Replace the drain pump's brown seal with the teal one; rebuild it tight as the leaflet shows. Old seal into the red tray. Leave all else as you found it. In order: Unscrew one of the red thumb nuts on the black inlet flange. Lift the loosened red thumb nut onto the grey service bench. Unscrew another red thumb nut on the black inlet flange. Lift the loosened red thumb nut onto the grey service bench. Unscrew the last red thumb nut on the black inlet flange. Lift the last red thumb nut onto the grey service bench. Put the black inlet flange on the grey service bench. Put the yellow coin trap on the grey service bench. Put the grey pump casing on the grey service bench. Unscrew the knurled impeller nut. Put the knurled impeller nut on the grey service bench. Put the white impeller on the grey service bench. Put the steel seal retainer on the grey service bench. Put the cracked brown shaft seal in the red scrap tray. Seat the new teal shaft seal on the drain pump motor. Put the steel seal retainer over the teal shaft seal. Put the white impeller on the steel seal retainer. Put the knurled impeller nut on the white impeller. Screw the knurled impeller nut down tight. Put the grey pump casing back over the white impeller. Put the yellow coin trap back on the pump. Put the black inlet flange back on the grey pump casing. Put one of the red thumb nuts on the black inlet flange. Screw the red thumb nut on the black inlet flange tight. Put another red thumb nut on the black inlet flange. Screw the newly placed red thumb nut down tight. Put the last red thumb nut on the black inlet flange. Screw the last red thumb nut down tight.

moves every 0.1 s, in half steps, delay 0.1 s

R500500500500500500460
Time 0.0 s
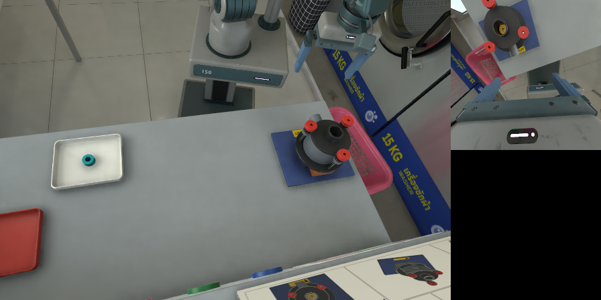C562 R568605357500600500400500507110e527527433

R499502496500516500460
R498506489500538500460
R498512481500564500463
R498516475500586500500
R498520471500598500500
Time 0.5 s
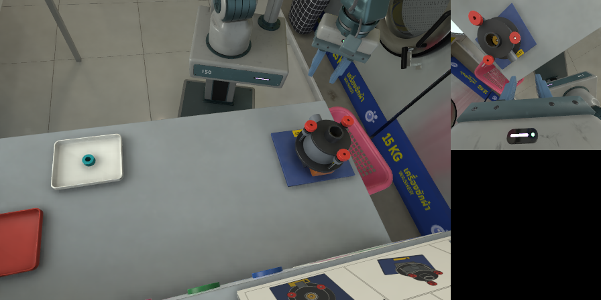C562 R568607354500600500408500540040e528527431

R498520471500600500500
R498518473498600500500
R498518473498602500500
R498518473500602500500
R496520470500602500500
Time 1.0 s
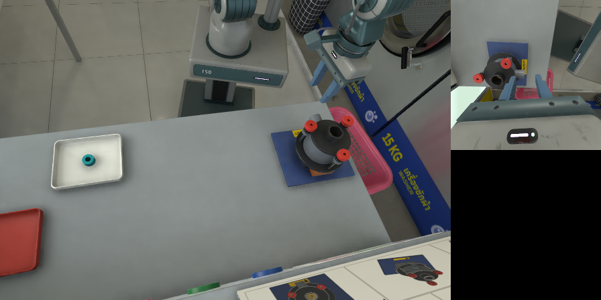C562 R568612347500600500477500597040e530528424

R496520470500600500500
R498518473498600500500
R498518473498602500500
R498518473500602500500
R497516477500582500500
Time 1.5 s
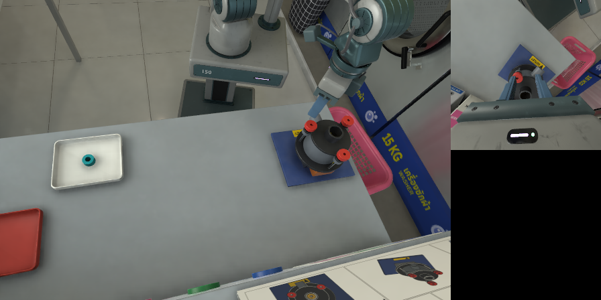C562 R567617339500600500571500570040e534531416

R499510485500550500500
R500504492500530500500e513504497
R499506494500524500500e530504503
R501506494500524500500e547506511
R499504494500524500500e557508513
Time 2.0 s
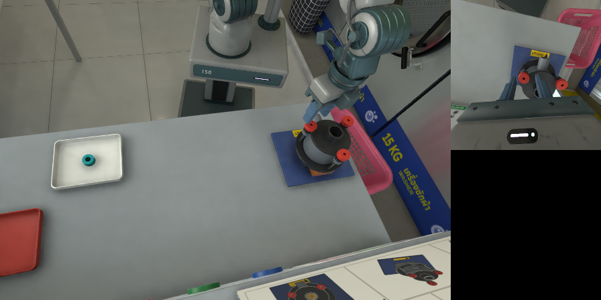C562 R567619336500600500590500544040e538532414

R499504494500524500500e559510511
R498506491500528500500e569516512
R496506491500532500500e582524510
R497504493500524502500e564522508
R499500496500512502500
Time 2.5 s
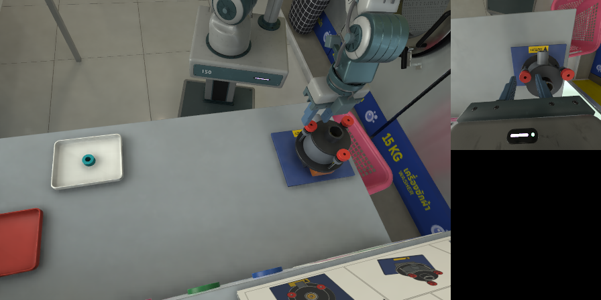C562 R567620334500600500598499521040e555536417

hold
hold
hold
hold
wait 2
R498514500498500500500e512506501
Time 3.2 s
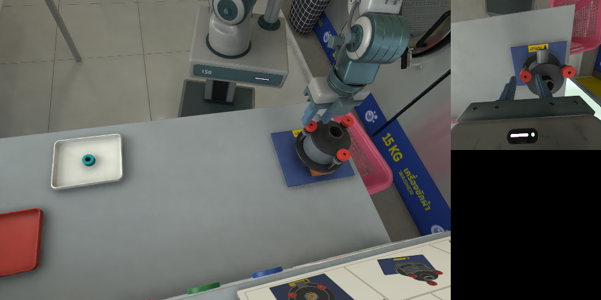C562 R567620334500600500598500518040e559537418

R498530500e524510501
R500534500498500498500e527512498
R500528500e521512497
R498516500
hold
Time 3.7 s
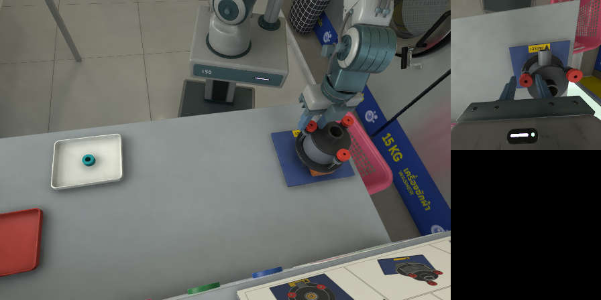C562 R566627333501600499598499518040e564539417

hold
R500498500500500500460
hold
R500500500
hold
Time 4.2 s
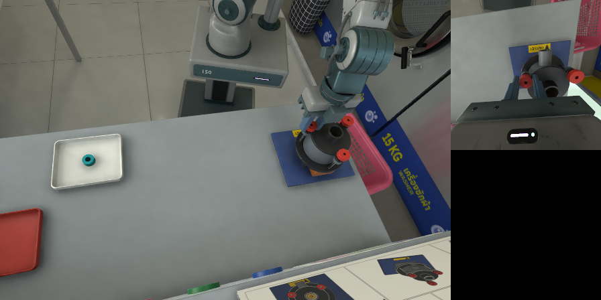C562 R566627333501600499598499518027e564540417

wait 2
R500500500500454502500
R500500500500406502500
R500500500500386502500
R500500500498386502500
R500500500498386502500
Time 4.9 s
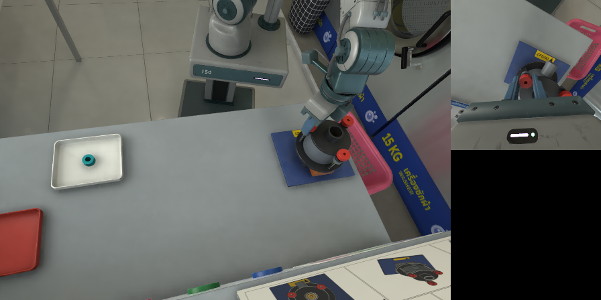C562 R566627333501600499560500580027e557537416

R500500500498386502500
R500500500498386502500
R500500500498386502500
R500500500498386500500
R500500500498386500500e484494496
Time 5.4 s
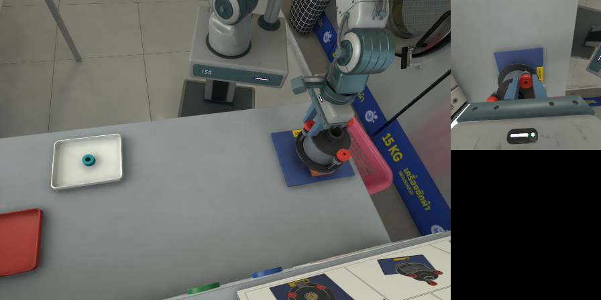C562 R566627333501600500461501592027e550535414

R500500500498386500500
R500500500498386500500
R500500502498386500500
R500500502498386500500
R500500502498386500500
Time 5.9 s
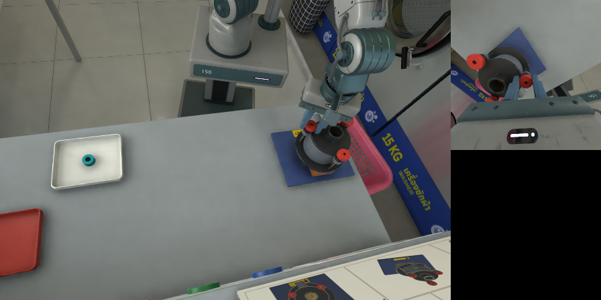C562 R566627333501600499401501513027e545534412

R500500502498386502500
R500500502500386502500
R500500502500386502500
R500500502500386502500
R500500502500386502500
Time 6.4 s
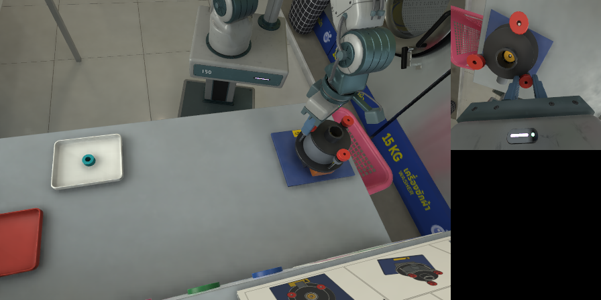C562 R566627333501600499431500427027e542534411

R500500502498386502500e494500499
R500500502498386502500
R500500500498386502500
R500500500498386502500
R500500500498386502500
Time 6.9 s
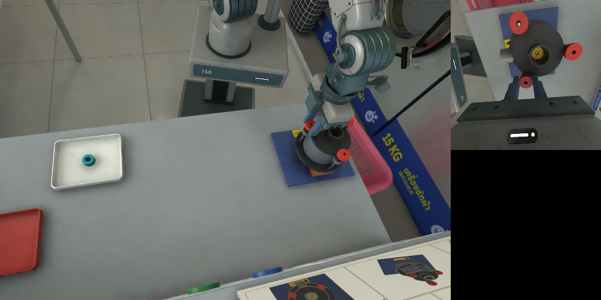C562 R566627333501600500528500404027e539534410

R500500500498386502500
R500500500498386502500
R500500500498386500500
R500500500498386500500
R500500500498392500500
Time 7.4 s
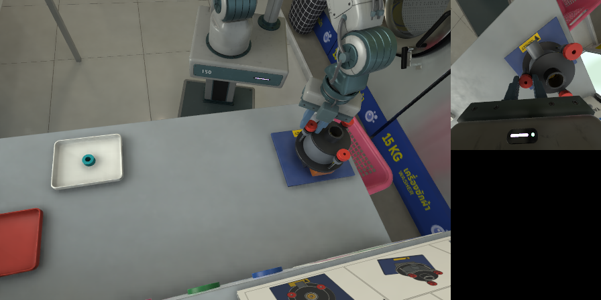C562 R566627333500600500597500476027e535533408

R500500500498420500500
R500500500498452500500
R500502500500468500500e481502492
R500502500500470500500e457506480
R500500500500472500500e443508473
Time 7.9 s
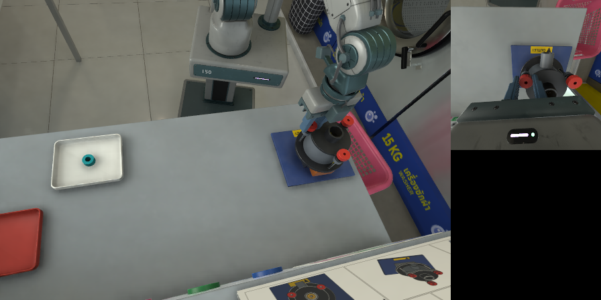C562 R566627333501600499594500533027e532534407

R500500500500478500500e450508476
R500500500498486500500e463508481
R500500500498492500500
hold
hold
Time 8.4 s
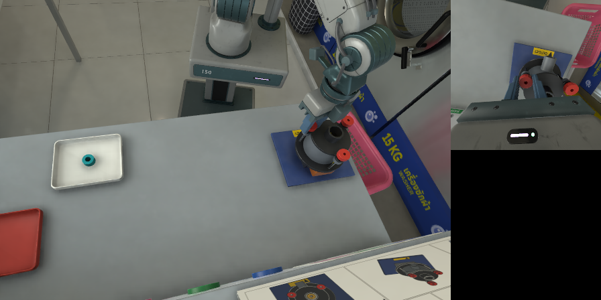C562 R566627334501600499588499547027e521535402

R500500500500500500510
R500500500500500500509
hold
hold
R500500500500512500500
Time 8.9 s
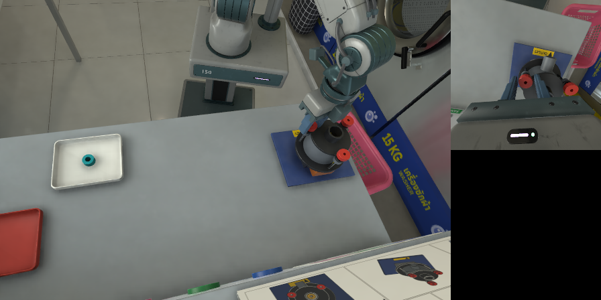C562 R566627334501600499588499547036e521535402

R500500500500552500500
R500500500500592500500
R500500500500610500500
R500498500500614498500
R500498500500614498500
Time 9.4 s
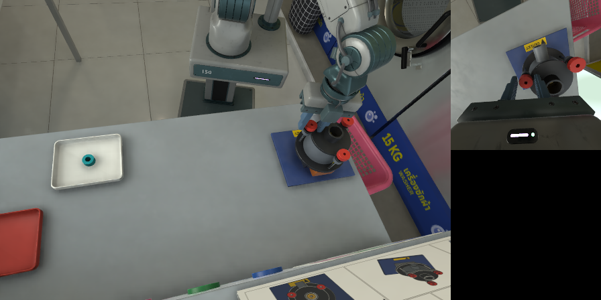C562 R566627333501600499598499483036e524535403

R500500500500614500500
R500500500500614500500
R500500500500614498500
R500500500500614498500
R500500500500614498500
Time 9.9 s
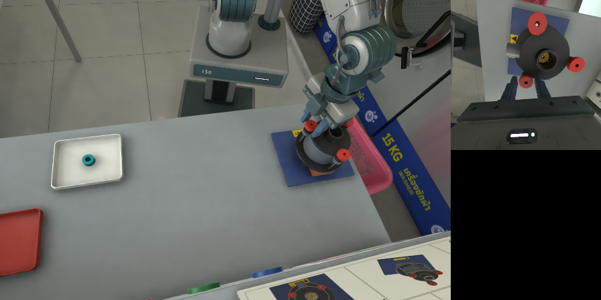C562 R566627333501600499534499406036e528534406

R500500500500614500500
R500500500500614500500
R500500500500614498500
R500500500500614498500
R498500502500614498500
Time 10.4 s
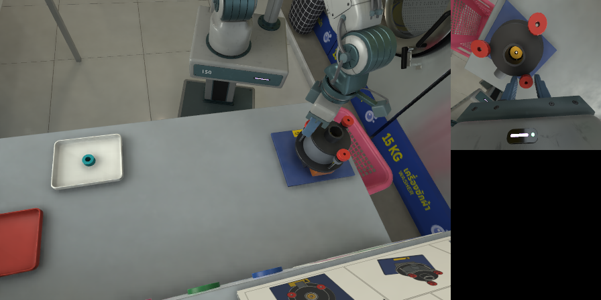C562 R566627333501600499436500423036e531534407

R500500500500614498500
R500500500500614498500
R500500500502614498500
R500500500502614498500
R500500500500614498500
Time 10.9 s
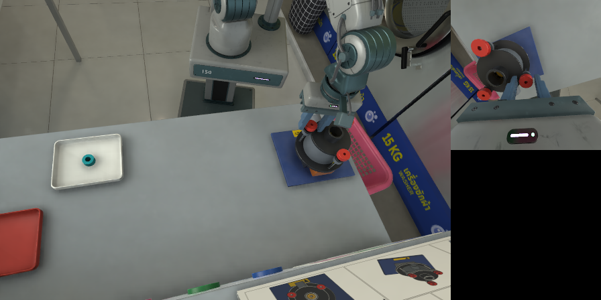C562 R566627333501600499402501517036e535533409

R500500500500614500500
R500500500500614500500
R500500500500614498500
R500500500500614498500
R500500500500614498500
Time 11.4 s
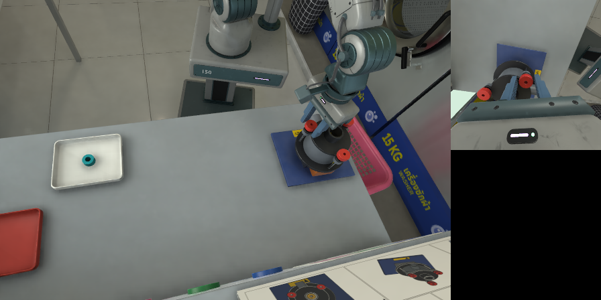C562 R566627333501600499466501594036e538533410

R500500500500614500500
R500500502500614500500
R500500500500614498500
R498500500500614498500
R498500500500606500500
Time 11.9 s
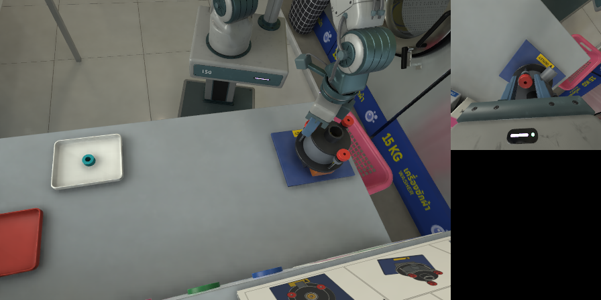C562 R566627333501600499564500577036e541534411

R500500500500578500500
R500500500500550500500e527504508
R500502500500536500500e554508516
R502500502500532500500e573514521
R500500502500526500500e564516517
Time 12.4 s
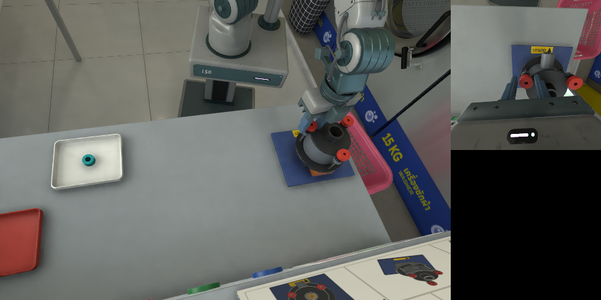C562 R567627333501600499597500526036e552535415

R498498500500518500500e544514512
hold
R500500500500502500500
hold
R500500500500500500464
hold
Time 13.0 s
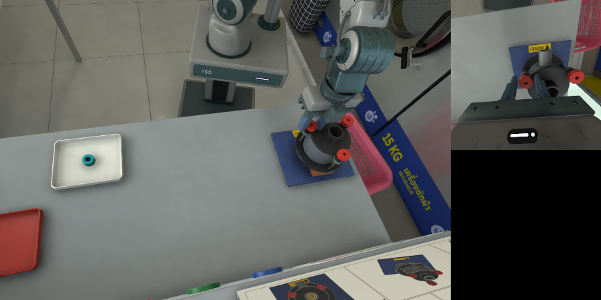C562 R566627333501600499598500518036e558537416

hold
R500500500
R500500500500478500500
R500500500500436500500
R500500500500402500500
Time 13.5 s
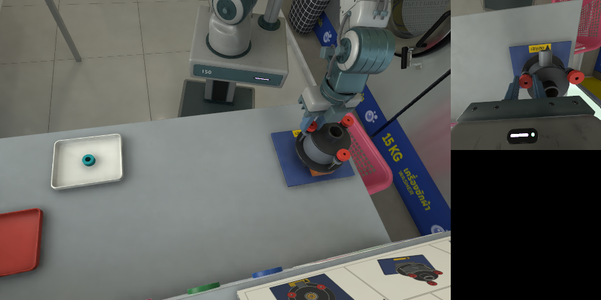C562 R566627333501600499597500524026e557537416

R500500500500388500500
R500500500500386502500
R500500500500386502500
R500500500498386502500
R500500500498386502500
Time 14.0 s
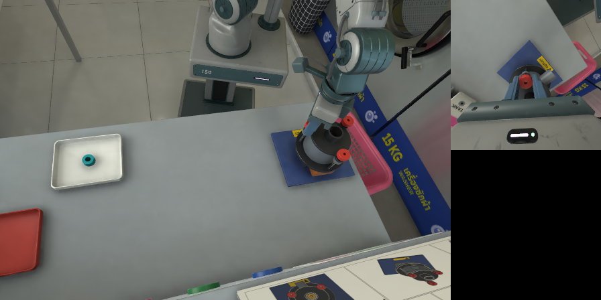C562 R566627333501600500535500594026e550535414

R500500500498386502500
R500500500498386502500
R500500500498384502500e488498499
R500500500498384502500
R500500500498386500500
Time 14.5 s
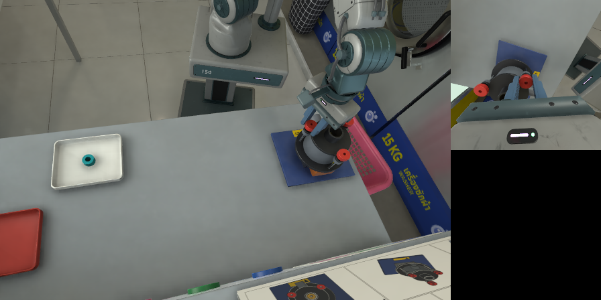C562 R566627333501600500436501577026e546534412

R500500502500386500500
R500500502500386500500
R500500502498386500500
R500500502498386500500
R500500502500386502500
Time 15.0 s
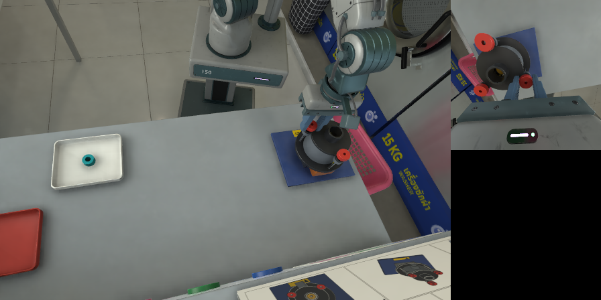C562 R566627333501600499404501473026e541534411

R500500502500386502500
R500500502500386502500
R500500502500386502500
R500500502498386502500
R500500500498386502500e494498499
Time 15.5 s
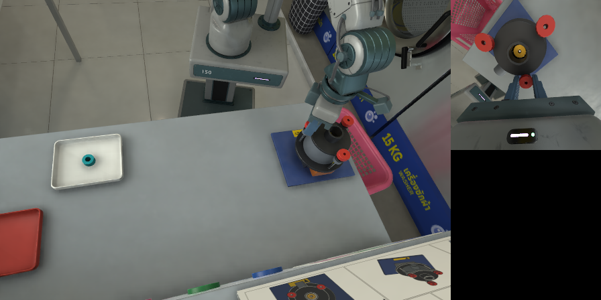C562 R566627333501600500475500403026e537534409

R500500500498386502500
R500500500498386502500
R500500500498386502500
R500500500496386501500
R500500500496386501500
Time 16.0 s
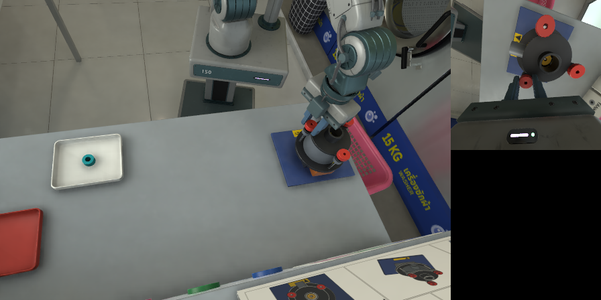C562 R566627333501600500563500423026e535534408

R500500500498386500500
R500500500498386500500
R500500500498402500500
R500500500500432500500
R500500500500456500500
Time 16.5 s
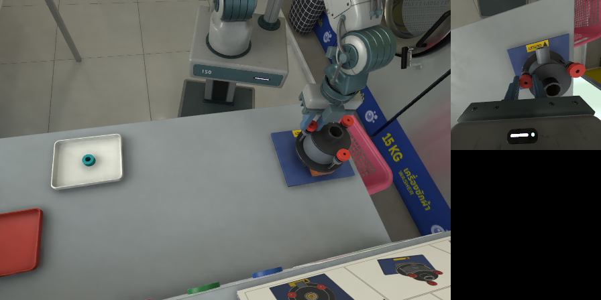C562 R566627333501600499599499512026e531533407

R500502500500466502500e476504488
R500502500500470502500e452508477
R500500500500476500500e450508476
R500500500500484500500e461508481
R500500500500492500500
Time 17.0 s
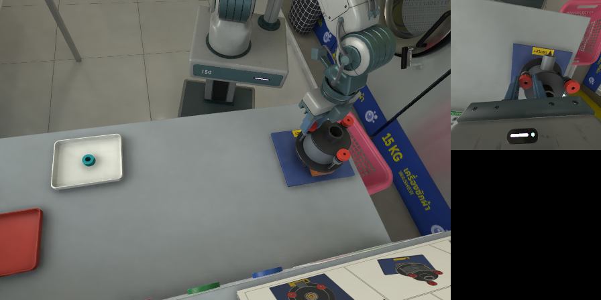C562 R566627334501600499590500543026e524535404

hold
hold
R500500500500500500510
R500500500500500500509
hold
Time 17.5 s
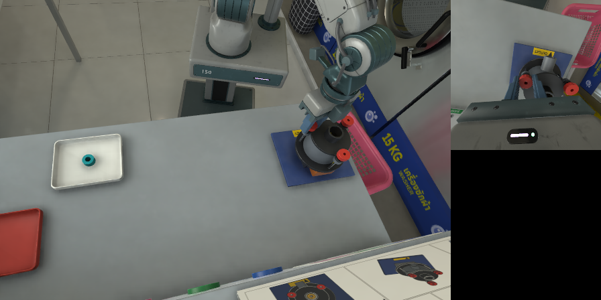C562 R566627333501600499589500546036e521535402

R500500500
R500500500500524500500
R500500500500568500500
R500500500500602498500
R500498500500614498500
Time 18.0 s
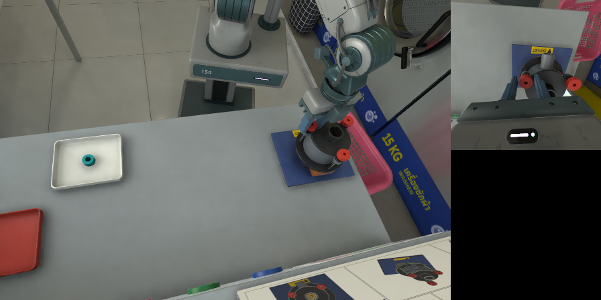C562 R566627333501600499597500526035e522535403

R500498500500614500500
R500500500500614500500
R500500500500614498500
R498500500500614498500
R500500500500614500500
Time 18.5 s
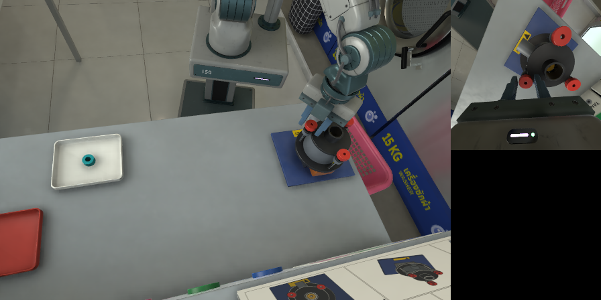C562 R566627333501600499571499430035e527534405

R500500500500614500500
R500500500500614498500
R500500500500614498500
R500500500500614498500
R500500500500614498500
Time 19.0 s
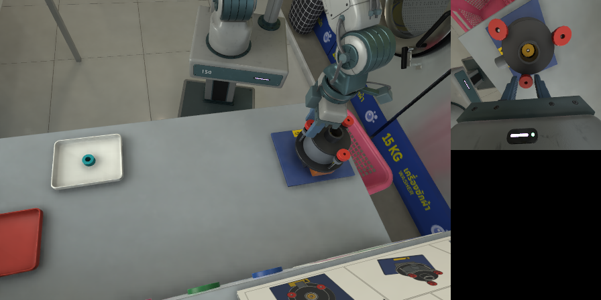C562 R566627333501600499475499403035e530534407

R500500502500614498500
R500500500502614498500
R500500500502614498500
R500500500500614500500
R500500500500614500500
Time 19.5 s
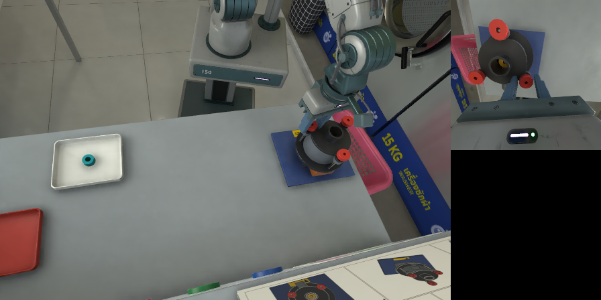C562 R566627333501600499404501474035e534533408

R500500500500614498500
R498500500500614498500
R500500502500614498500
R500500502500614498500
R500500500500614498500
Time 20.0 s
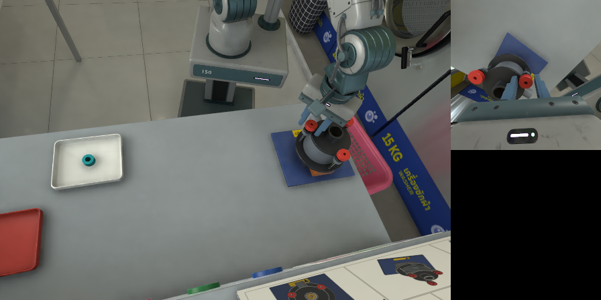C562 R566627334501600499429501570035e537533410

R500500500500614498500
R500500500500614500500
R500500500502614500500
R500500500500614498500
R500500500500614498500
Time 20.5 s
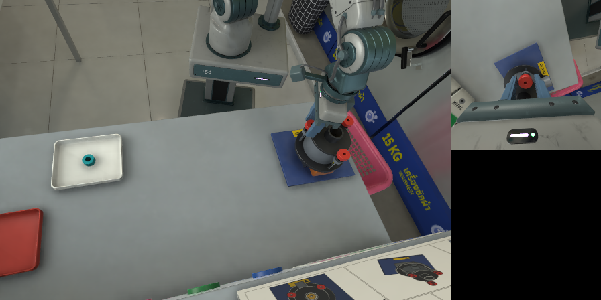C562 R566627334500600499525501597035e540534411

R498498500500614500500
R500500500500596500500
R500500500500564500500e517502506
R500502500500542498500e537506510
R500502500500534500500e562512516
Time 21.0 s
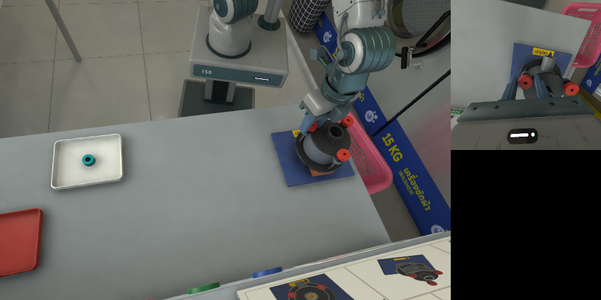C562 R566627333501600499592500539035e546534413

R500500502500530500500e569516520
R500498500500524500500e556514515
R498500500500516500500e535512508
R498500500
hold
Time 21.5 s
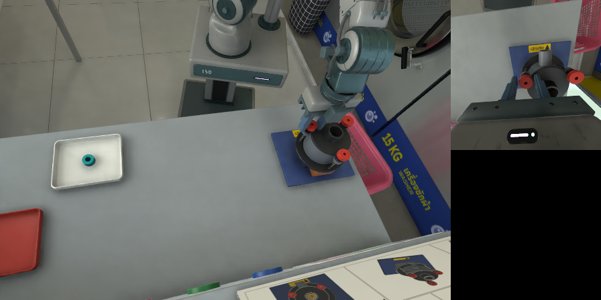C562 R566627333501600499598499518035e558537416

hold
R500500500500500500465
hold
hold
hold
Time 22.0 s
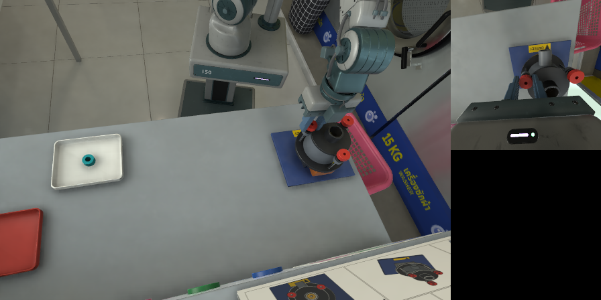C562 R566627333501600499598499518027e558537416

R500498500
R500492500
R500488500500482500500
R500488500500440500500
R500488500500402500500
R500488500500388502500
R500488500498386502500
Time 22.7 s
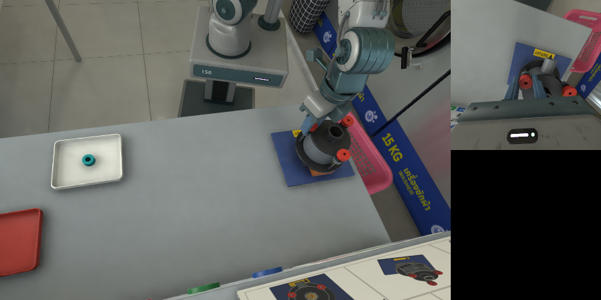C562 R566627333501600499578500562027e555536416

R500488500498386500500
R500488500498386500500
R500488500498386500500
R500488500498386500500e484494498
R502488500498386500500
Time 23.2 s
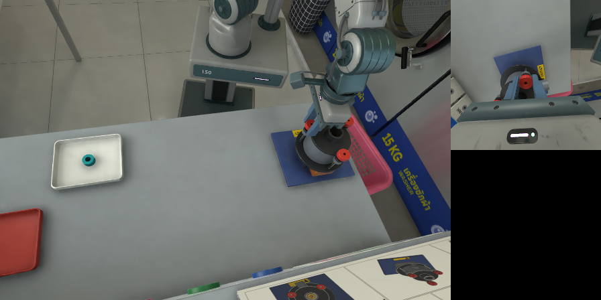C562 R566627333501600500486500599027e548535414

R502488500498386500500
R502488500498386500500
R500488502498386500500
R500488502498386500500
R500488502498386500500
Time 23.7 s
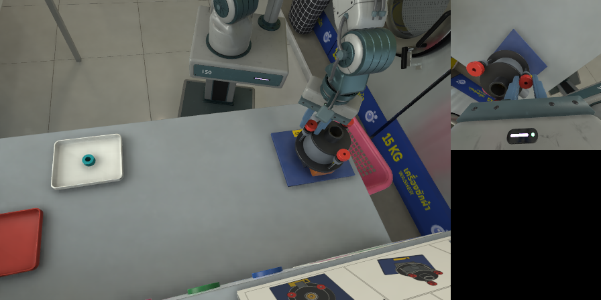C562 R566627333501600500404501527027e544534412

R500488502498386500500
R500488502498386502500
R500488502498386502500
R500488502500386502500
R500488502500384502500
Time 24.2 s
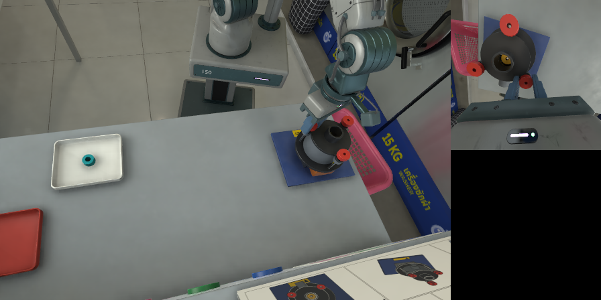C562 R566627333501600500428500431027e540533410

R500488502498386502500
R500488502498386502500e493498503
R500488502498386502500
R500488500498386502500
R498488500498386502500
